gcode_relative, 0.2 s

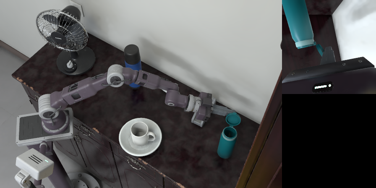R 866 -169 215, 92 -30 -24, 31 95 0, 0. Camera 454 -939 1556, 3 57 -82, 99 -15 -6

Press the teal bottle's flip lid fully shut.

G91 G1 X-8.0 Y-18.6 Z12.3 A1.7 B5.1 C0.1 S0.0
